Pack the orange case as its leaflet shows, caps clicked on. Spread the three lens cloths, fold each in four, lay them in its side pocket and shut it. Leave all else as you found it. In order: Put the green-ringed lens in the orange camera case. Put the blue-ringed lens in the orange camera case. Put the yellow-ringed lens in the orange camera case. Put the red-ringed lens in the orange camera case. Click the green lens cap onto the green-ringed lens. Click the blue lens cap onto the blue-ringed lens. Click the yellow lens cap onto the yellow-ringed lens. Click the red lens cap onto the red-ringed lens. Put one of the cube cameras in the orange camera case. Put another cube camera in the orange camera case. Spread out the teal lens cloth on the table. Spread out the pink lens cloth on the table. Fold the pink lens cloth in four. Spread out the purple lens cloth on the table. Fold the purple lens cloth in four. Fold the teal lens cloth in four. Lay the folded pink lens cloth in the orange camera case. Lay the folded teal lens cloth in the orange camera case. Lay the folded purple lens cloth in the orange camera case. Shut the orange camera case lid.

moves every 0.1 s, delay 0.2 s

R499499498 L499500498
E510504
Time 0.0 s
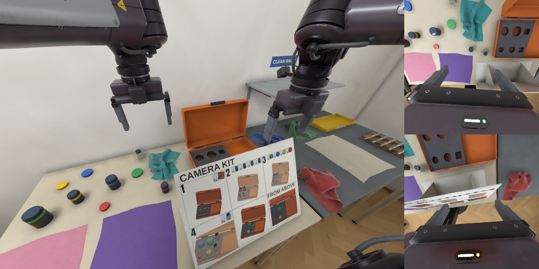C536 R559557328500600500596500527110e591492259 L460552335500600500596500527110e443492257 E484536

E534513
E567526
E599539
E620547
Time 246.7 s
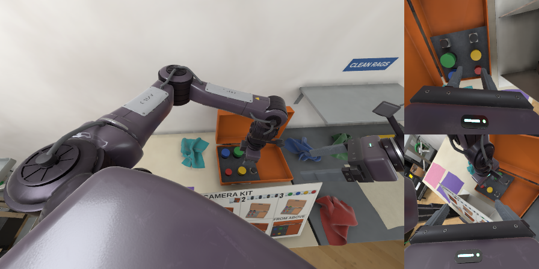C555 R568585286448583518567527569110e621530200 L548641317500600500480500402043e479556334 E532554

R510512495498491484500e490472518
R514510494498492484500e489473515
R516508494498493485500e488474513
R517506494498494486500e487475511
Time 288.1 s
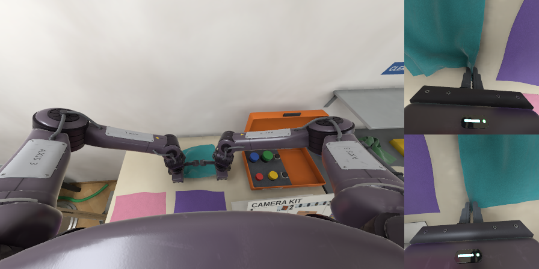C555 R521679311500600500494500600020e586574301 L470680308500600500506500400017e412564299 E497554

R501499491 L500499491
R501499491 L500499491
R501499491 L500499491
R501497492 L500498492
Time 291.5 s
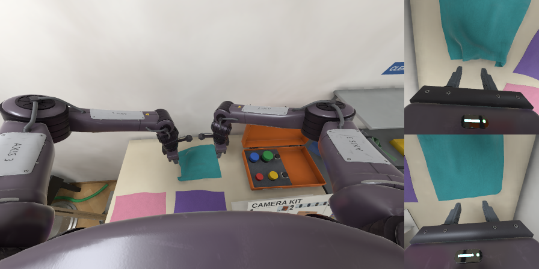C555 R518665341501600499489501599050e573565308 L464666332500600500524500403044e412556300 E497554

R494525515 L503523509501499500500
R498523507 L502519504
R500517502 L501513501
R500510501 L500508500
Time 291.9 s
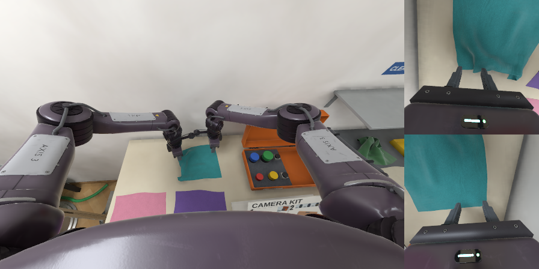C555 R513676351501600499487501599050e562571308 L466676338500600500527500404044e419563301 E497554

L500503500
R500500499
R501499499
hold
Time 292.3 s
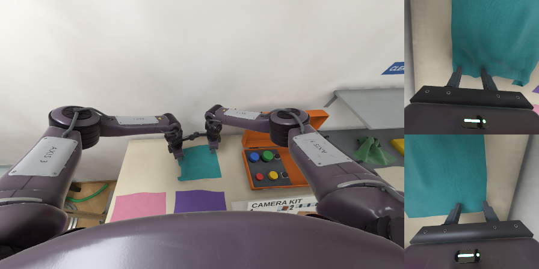C555 R513680352501600500487500599050e560573308 L466680339500600500527500404044e420565301 E497554

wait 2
L500500499
R500501499 L500501499
L500502499
R500501498 L500502499
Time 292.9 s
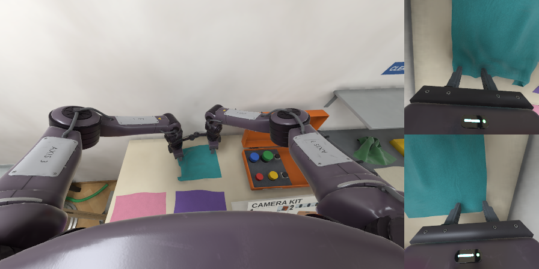C555 R513680352501600500487500599050e560573308 L466680339500600500527500404044e420565301 E497554

R501501498 L501502498
L501502498
L500502498
R500500499 L500503498
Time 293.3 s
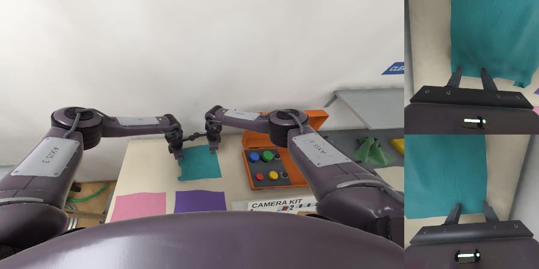C555 R513681352501600500487500599050e560573308 L466681339500600500527500404044e420566301 E497554

R500501499500500500494 L500503498500500500495
R500501499 L500502498
hold
hold
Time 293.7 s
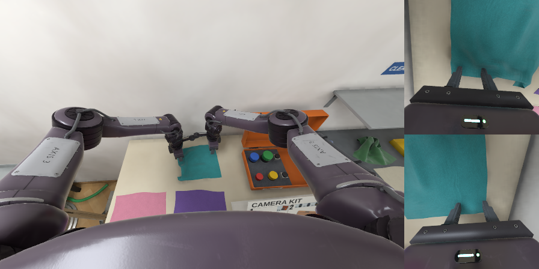C555 R513681352501600500487500599050e559574308 L466681340500600500527500404042e420566302 E497554

hold
hold
R501502498500500500496 L500502499500500500496
hold
R501501498
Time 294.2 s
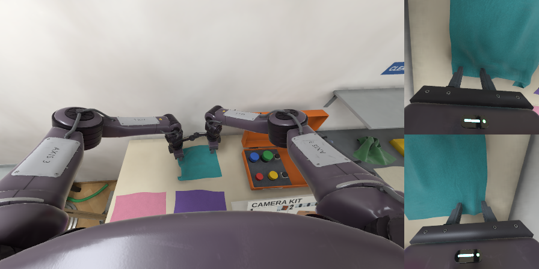C555 R513681352501600500487500599041e559574308 L466681340500600500527500404036e421566302 E497554

hold
R501501499500500500495 L500503499500500500495
hold
L499502498
R500502498
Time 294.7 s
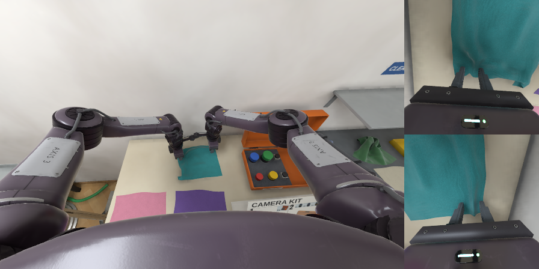C555 R513681352501600500487500599036e559574308 L466681340500600500527500404031e421566302 E497554

R500502498500500500495 L499502498500500500496
hold
R501501499
hold
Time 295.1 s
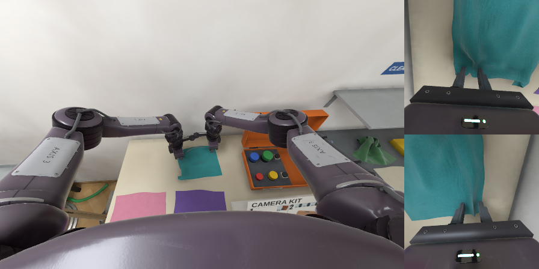C555 R513681352501600500487500599031e559574308 L466681340500600500527500404027e420566302 E497554

R501501498500500500495 L499503499500500500496
R501502498
L500502498
R501501499
R501501499500500500496 L499502498500500500495
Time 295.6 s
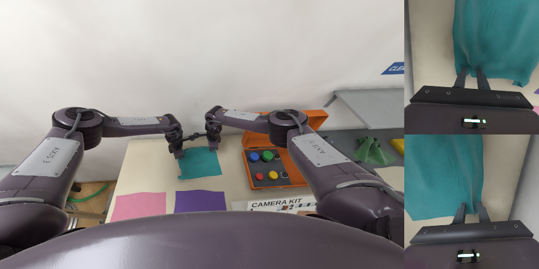C555 R513681352501600500487500599026e559574308 L466681340500600500527500404024e420566302 E497554

L499503498
R501502498
L499502499
R501501498500500500495 L499502499500499500496
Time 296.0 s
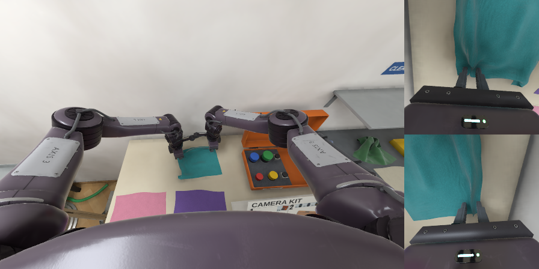C555 R513681352500600500487500599022e559574308 L466681340500600500527500404019e420566302 E497554

hold
hold
hold
R501502499500500500495 L499502498500500501496
hold
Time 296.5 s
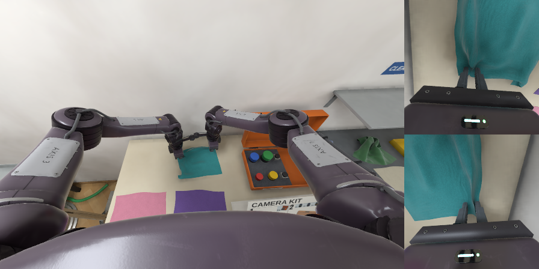C555 R513681352500600500487500599018e560574308 L466681340501600500527500404015e420566302 E497554

L500503498500500500500
hold
R501501498500500500496 L499503498500500500496
hold
